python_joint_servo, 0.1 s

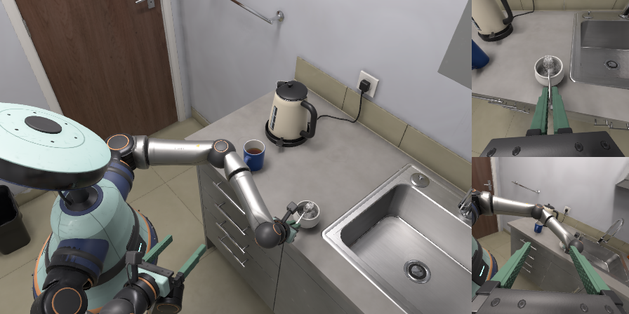R joints 51 32 4 144 -84 89 6, 304 -82 344, 35 89 -31, 93 -30 19, 80. L joints 90 10 -100 72 -128 105 119, 580 171 85, 37 63 -68, 86 -51 0, 7. Torso joints 374. Camera 478 -547 1167, -8 67 -74, 99 10 -1
right.servo_j([0.893, 0.556, 0.062, 2.506, -1.462, 1.560, 0.111])
right.gripper.move(0.080)
left.servo_j([1.565, 0.177, -1.741, 1.253, -2.232, 1.835, 2.071])
left.gripper.move(0.007)
torso.move(0.374)

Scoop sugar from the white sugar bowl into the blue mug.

right.servo_j([0.896, 0.556, 0.061, 2.504, -1.462, 1.560, 0.112])
left.servo_j([1.608, 0.083, -1.926, 1.237, -2.231, 1.854, 2.173])
left.gripper.move(0.000)
